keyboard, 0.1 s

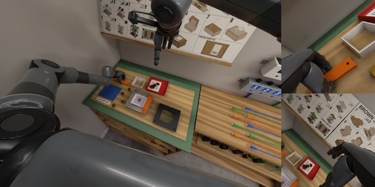R 77 258 377, 0 100 0, 27 0 96, 96, tips 17 -13 122, 29 106 123, 6 107 125, -18 107 121. L -166 686 598, 1 100 0, -40 0 -92, 26, tips 17 -25 123, 25 -68 124, 6 -68 124, -13 -40 59. Base. Head 16 56. Camera 711, 0 83 56, 100 0 0

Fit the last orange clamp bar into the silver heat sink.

L> d1 r5 s1 x15
